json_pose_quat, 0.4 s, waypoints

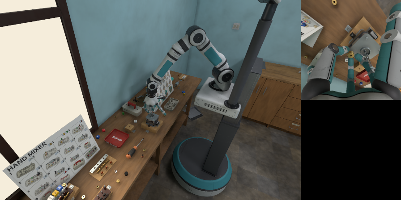R 458 303 125, 0 0 -100, 21 98 0, 23, tips 0 -19 146, 112 -36 130, 11 16 146, -12 16 147, -112 -36 130. Base. Camera -25 1137 958, 41 -69 -60, -86 -52 2
{"arm": {"position": [0.458, 0.303, 0.125], "rotation": [0.002, 0.106, 0.994, -0.001], "gripper": 0.023, "thumb": [0.000, -0.019, 0.146], "index": [0.112, -0.036, 0.130], "middle": [0.011, 0.016, 0.146], "ring": [-0.012, 0.016, 0.147], "little": [-0.112, -0.036, 0.130]}, "base": [0.000, 0.000, 0.000]}

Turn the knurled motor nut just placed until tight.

{"arm": {"position": [0.460, 0.304, 0.122], "rotation": [-0.069, 0.228, 0.971, -0.006], "gripper": 0.012, "thumb": [0.000, -0.014, 0.146], "middle": [0.008, 0.011, 0.146], "ring": [-0.008, 0.011, 0.146], "little": [-0.112, -0.037, 0.130]}}
